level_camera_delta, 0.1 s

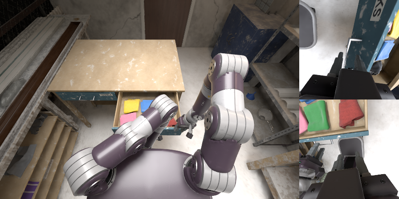R 179 757 301, -25 97 -1, 97 25 2, 35. L -27 876 291, -2 89 46, -1 -46 89, 35. Base. Head 0 55. Camera 1640, 0 82 57, 100 0 0

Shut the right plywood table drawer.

R500500500500500500500 L500515502 E499500
